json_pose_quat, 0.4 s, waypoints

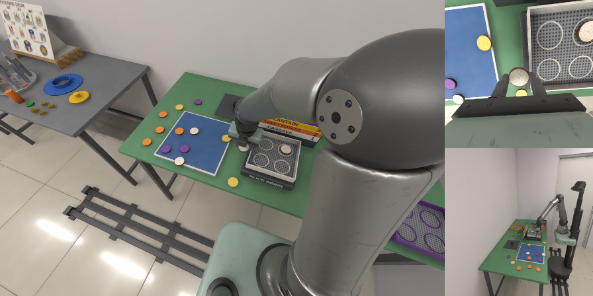R 398 236 126, 16 0 -99, 0 -100 0, 44. Base. Camera -1 176 688, 53 20 -83, 36 -93 0
{"arm": {"position": [0.398, 0.236, 0.126], "rotation": [0.002, -0.997, 0.001, -0.078], "gripper": 0.044}, "base": [0.000, 0.000, 0.000]}

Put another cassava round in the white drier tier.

{"arm": {"position": [0.464, 0.173, 0.131], "rotation": [-0.001, -1.000, -0.003, 0.000], "gripper": 0.042}}
